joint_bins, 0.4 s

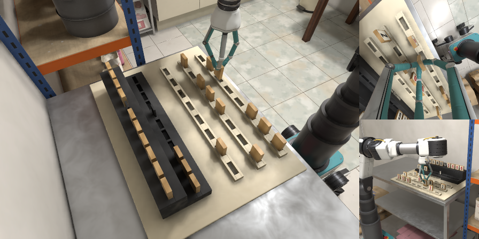R joints 116 75 -119 126 -92 79 111, 381 -283 912, 7 1 -100, -48 87 -3, 5, tips 0 -5 198, 15 9 199, -4 2 198. Torso joints 336. Base. Camera 749 209 1457, -23 -53 -81, -89 46 -5

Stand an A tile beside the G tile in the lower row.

123 79 136 88 146 119 130 5 128 128 129 128 128 128 128 128 128 128 128 128 128
